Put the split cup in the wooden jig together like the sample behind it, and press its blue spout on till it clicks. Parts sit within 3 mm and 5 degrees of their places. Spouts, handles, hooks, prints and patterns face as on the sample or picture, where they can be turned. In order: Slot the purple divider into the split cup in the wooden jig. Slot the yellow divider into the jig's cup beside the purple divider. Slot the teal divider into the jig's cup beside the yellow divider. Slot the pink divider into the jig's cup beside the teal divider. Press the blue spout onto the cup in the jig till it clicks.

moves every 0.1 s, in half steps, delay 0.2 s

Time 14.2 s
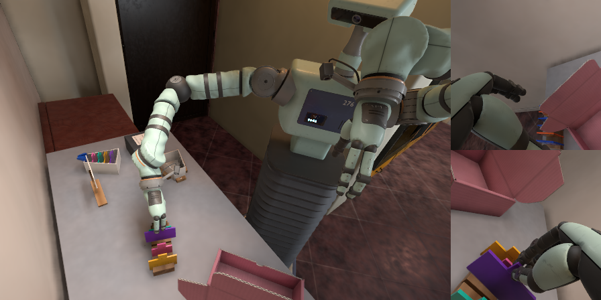C537 R471642339504599485532485406000t513534604i517544605m503544605e468579434 L555555315500600500526500596081t513510603i518411604m503410605e637515343

R491462590500490500500
R488484604500490500500
R489494609500490500500
R490498606500490500500e518458563
R493500600500490500500e520488569
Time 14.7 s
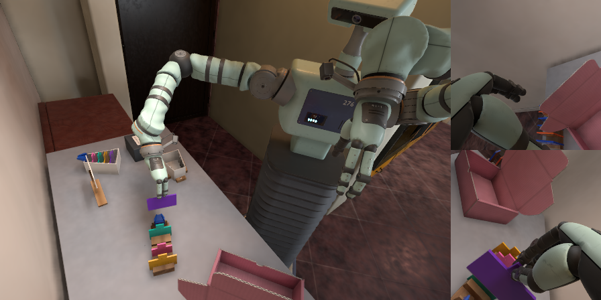C537 R468630360505599486539485409000t513534604i517544605m503544605e468562450 L555555316500600500526500596081t513510603i518411604m503410605e637515343

R493500600500490500500e527520587
R488498607500490500500e534548594
R484496611500490500500e545564600
R485496613499492501500e551568589
R487498611500492500500e556562577
